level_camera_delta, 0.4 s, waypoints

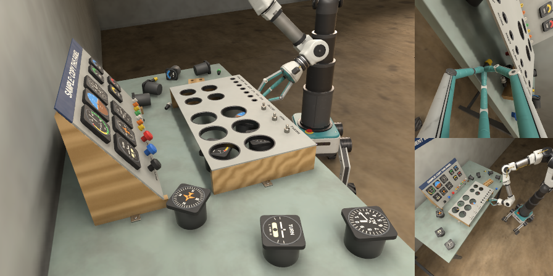R 156 575 1173, -79 57 -23, -52 -41 75, 0, tips 0 -6 199, 5 3 200, -5 3 200. Base. Camera 1392, -4 53 85, 100 8 0

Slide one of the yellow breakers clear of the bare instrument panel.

R492500498499501499500t500504498i493496497m507496498 B500500500
